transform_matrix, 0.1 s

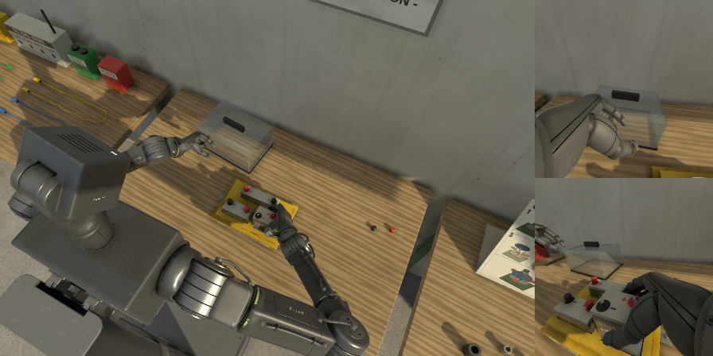R 403 -171 98, -2 72 -70, 100 5 2, 61, tips 13 2 104, 17 76 105, 4 76 105, -11 76 102, -23 77 91. L 510 92 167, 25 -65 -72, -93 -36 0, 16, tips 13 -19 105, 13 -59 106, 5 -37 62, -8 -34 55, -18 -33 50. Base. Camera -30 -397 1187, 45 23 -86, 46 -89 0
right matrix: -0.049 0.999 -0.019 0.403 0.696 0.048 0.716 -0.171 0.716 0.022 -0.697 0.098; gripper: 0.061; thumb: 0.013 0.002 0.104; index: 0.017 0.076 0.105; middle: 0.004 0.076 0.105; ring: -0.011 0.076 0.102; little: -0.023 0.077 0.091
left matrix: 0.259 -0.934 0.246 0.510 -0.671 -0.357 -0.649 0.092 0.694 0.003 -0.720 0.167; gripper: 0.016; thumb: 0.013 -0.019 0.105; index: 0.013 -0.059 0.106; middle: 0.005 -0.037 0.062; ring: -0.008 -0.034 0.055; little: -0.018 -0.033 0.050
base: 0.000 0.000 0.000

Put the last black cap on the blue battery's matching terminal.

right matrix: -0.049 0.999 -0.019 0.403 0.696 0.048 0.716 -0.173 0.716 0.022 -0.697 0.107; gripper: 0.060; thumb: 0.013 0.003 0.104; index: 0.018 0.076 0.105; middle: 0.004 0.075 0.105
left matrix: 0.258 -0.934 0.247 0.510 -0.672 -0.357 -0.649 0.092 0.694 0.002 -0.720 0.167; thumb: 0.013 -0.020 0.105; middle: 0.005 -0.037 0.061; little: -0.017 -0.033 0.050
